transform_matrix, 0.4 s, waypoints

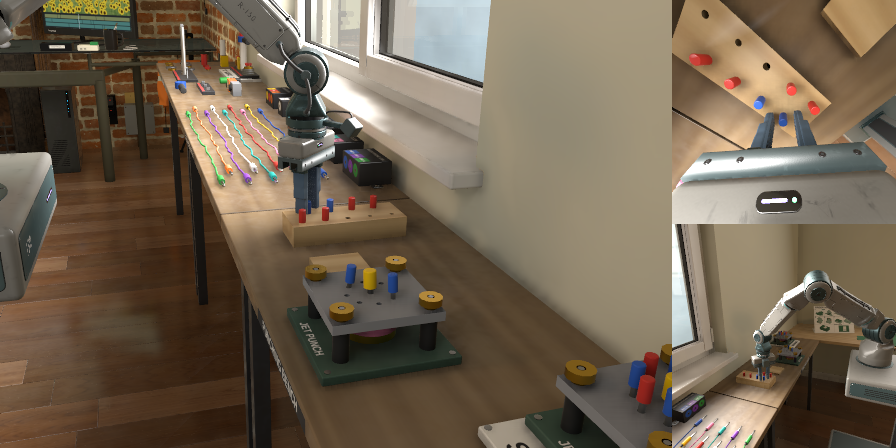R 571 179 54, 1 0 -100, -68 -73 0, 28. Base. Camera 327 -883 428, 25 90 -35, 96 -26 2
matrix: 0.731 -0.682 0.005 0.571 -0.682 -0.731 -0.001 0.179 0.005 -0.003 -1.000 0.054; gripper: 0.028
base: 0.000 0.000 0.000

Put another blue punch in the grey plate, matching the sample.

matrix: 0.731 -0.683 0.006 0.571 -0.683 -0.731 -0.001 0.179 0.005 -0.003 -1.000 0.053; gripper: 0.019
